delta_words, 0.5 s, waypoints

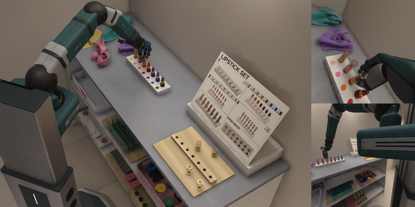R -42 1310 1647, 1 100 1, 55 -2 84, 14, tips 15 32 124, 24 61 125, 7 62 125. Base. Camera 1401, 1 71 70, 100 -1 0

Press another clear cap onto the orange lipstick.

R down 10 near 1 tipaway 0 close 14t502519494i497491496m499490496 B500500500
